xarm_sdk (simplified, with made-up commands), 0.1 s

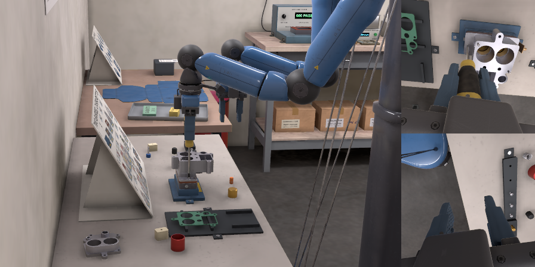R 359 -215 177, 0 0 -100, 100 0 0, 46. L 527 28 200, 0 0 -100, -9 -100 0, 28. Base. Camera 749 1764 746, -14 -94 -30, -99 14 2
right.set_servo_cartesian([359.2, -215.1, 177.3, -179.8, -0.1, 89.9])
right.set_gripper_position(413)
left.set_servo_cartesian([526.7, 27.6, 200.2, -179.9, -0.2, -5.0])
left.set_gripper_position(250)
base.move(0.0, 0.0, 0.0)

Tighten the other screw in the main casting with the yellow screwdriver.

right.set_servo_cartesian([359.6, -215.1, 177.2, -179.7, -0.1, 89.9])
left.set_servo_cartesian([525.7, 26.8, 198.9, -179.9, -0.2, -35.0])
left.set_gripper_position(0)
base.move(0.1, -0.1, 0.0)
